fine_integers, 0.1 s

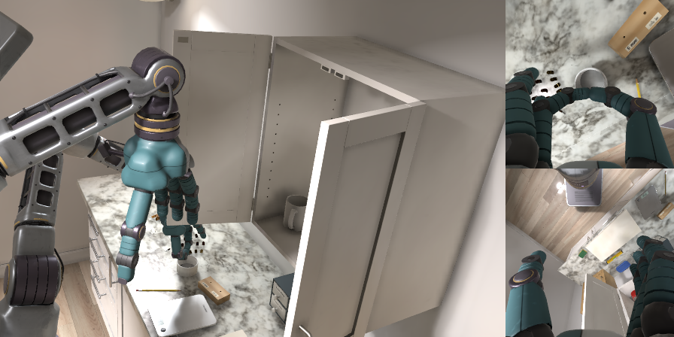R 444 89 715, 0 0 -100, 0 100 0, 202, tips 0 -119 232, 37 116 235, 0 116 235, -37 116 235. L 216 868 89, 23 15 -96, 12 -98 -12, 0, tips 0 13 208, 37 -124 233, 0 -10 210, -37 -124 232. Camera 821 -702 1311, -21 88 -43, 96 28 10
44434,8861,71513,-22,31413,-16,20170,0,-11904,23207,3685,11636,23472,0,11636,23472,-3685,11636,23472,21637,86801,8924,-29775,-1611,-3671,0,0,1252,20769,3685,-12365,23270,0,-958,21039,-3685,-12378,23198

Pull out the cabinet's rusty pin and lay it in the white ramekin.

44363,8794,71565,-9,31421,-17,20170,0,-11900,23209,3685,11633,23474,0,11633,23474,-3685,11633,23474,22342,87420,6691,-29572,-1626,-3721,34,0,-349,19719,3685,-12359,23285,0,1641,19339,-3685,-12358,23253
